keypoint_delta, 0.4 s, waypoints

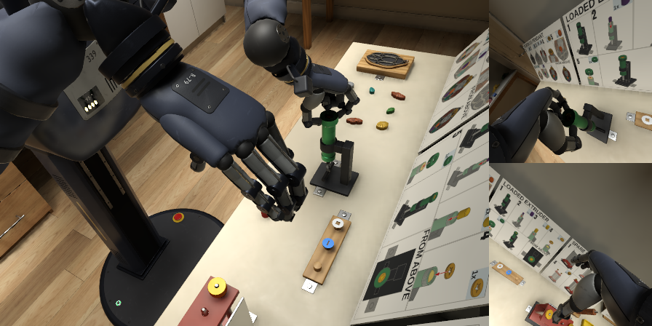R -44 295 263, 0 100 0, 89 0 -45, 96, tips 15 -12 123, 21 106 124, 4 106 125, -13 107 122, -28 104 102. L 93 502 568, 0 100 0, -95 0 -30, 18, tips 17 -23 106, 17 -69 107, 7 -44 67, -10 -40 59, -21 -40 54. Camera 1489, -11 72 69, 99 15 0

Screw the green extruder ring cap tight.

R500500500 L502500500517500523484500475t500488496i502514495m500500496r499499498l500499498
